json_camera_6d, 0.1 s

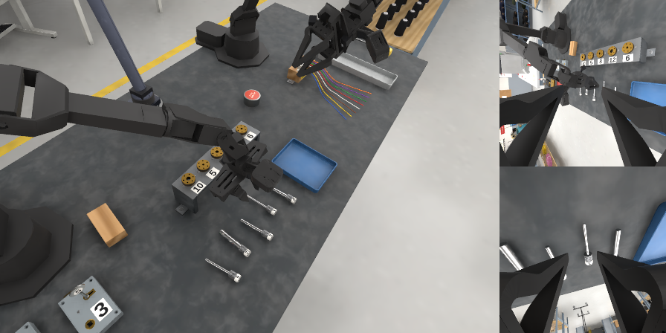R 5 62 681, 30 62 72, 61 -71 35, 35. L 106 -205 605, -68 71 18, 34 9 94, 46. Camera 637, 8 -61 -79
{"right": {"position": [0.005, 0.062, 0.681], "rotation": [-0.729, -0.334, 0.597, 0.613, -0.707, 0.353], "gripper": 0.035}, "left": {"position": [0.106, -0.205, 0.605], "rotation": [-0.653, -0.694, 0.302, 0.340, 0.088, 0.936], "gripper": 0.046}}

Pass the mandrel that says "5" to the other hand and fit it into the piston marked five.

{"right": {"position": [0.010, 0.066, 0.688], "rotation": [-0.747, -0.311, 0.587, 0.587, -0.722, 0.365], "gripper": 0.030}, "left": {"position": [0.106, -0.205, 0.605], "rotation": [-0.653, -0.695, 0.301, 0.339, 0.087, 0.937], "gripper": 0.046}}
